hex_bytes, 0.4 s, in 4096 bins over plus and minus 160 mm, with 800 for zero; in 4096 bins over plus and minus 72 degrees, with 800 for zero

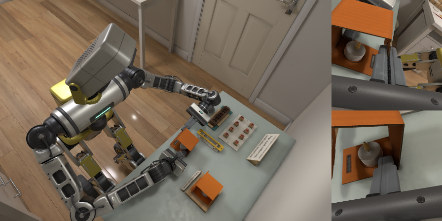R 145 927 444, 59 49 64, 74 0 -67, 0. L 145 865 538, -67 31 -68, -74 -32 59, 2. Base. Camera 944, 5 80 60, 100 -7 0

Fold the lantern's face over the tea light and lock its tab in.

800800800800800800FFF7588088398997FF9BAFFF800800800
